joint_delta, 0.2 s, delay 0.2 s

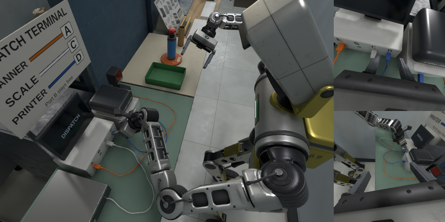R joints 54 99 -50 113 -27 64 -100, 362 -281 266, 22 84 -49, 91 0 42, 110. L joints 56 19 -59 91 19 -81 -124, 604 75 100, 71 0 -70, 0 -100 0, 50. Torso joints 372. Base. Camera 279 437 778, 18 -60 -78, -96 -29 0

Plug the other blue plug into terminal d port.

L510532512668513365537521 B500500500
